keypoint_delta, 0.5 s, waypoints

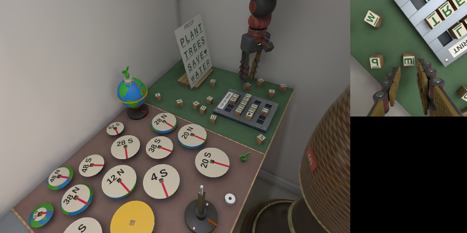R 266 535 733, 0 100 0, -94 0 -33, 28. Base. Camera 602, -6 72 69, 100 8 0

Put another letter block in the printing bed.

R499529500488500494514500504 B501500500
